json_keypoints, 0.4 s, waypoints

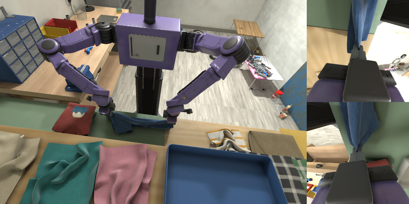R 381 -179 912, -22 1 -98, 98 0 -22, 4. L 385 178 911, -23 0 -97, -97 0 23, 4. Base. Camera 913 91 1686, -65 -2 -76, -11 99 6
{"right": {"points": [408.0, -179.3, 1028.7, 369.6, -178.6, 914.3, 393.3, -178.6, 909.0]}, "left": {"points": [412.5, 177.4, 1028.1, 373.3, 177.8, 914.0, 397.1, 177.8, 908.5]}, "base": [0.0, 0.0, 0.000]}

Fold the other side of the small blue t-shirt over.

{"right": {"points": [365.6, -180.0, 1061.4, 318.2, -179.4, 950.5, 340.7, -179.5, 943.4]}, "left": {"points": [369.1, 179.1, 1059.0, 321.2, 179.4, 948.3, 343.6, 179.3, 941.2]}}
